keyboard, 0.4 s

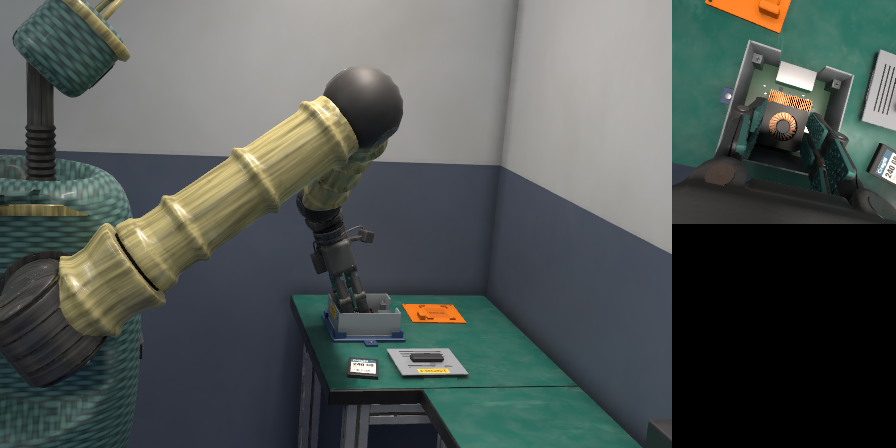R 72 582 1730, 35 94 6, 18 0 -98, 53. Base. Camera 1430, 1 23 97, 100 -6 0

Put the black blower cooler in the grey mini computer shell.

> z15
